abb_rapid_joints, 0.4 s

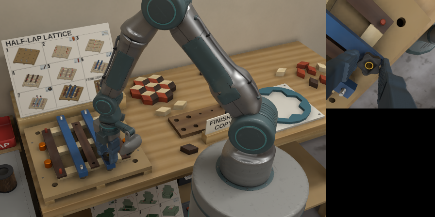R joints -49 34 125 -2 22 -64, 320 326 98, 1 -1 -100, -91 -42 -1, 39. Torso joints 298. Base. Camera -655 604 1077, 72 -34 -60, -41 -91 2
MoveAbsJ [-48.7,33.6,124.5,-1.9,21.8,-64.4], vmax, fine, tool0;
g_MoveTo 39.1;
Set_torso [297.9];
Set_base [0.0,0.0,0.0];

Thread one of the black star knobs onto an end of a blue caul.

MoveAbsJ [-49.8,34.8,122.0,-0.1,22.9,-13.0], vmax, fine, tool0;
g_MoveTo 29.8;
Set_base [0.0,0.2,0.0];
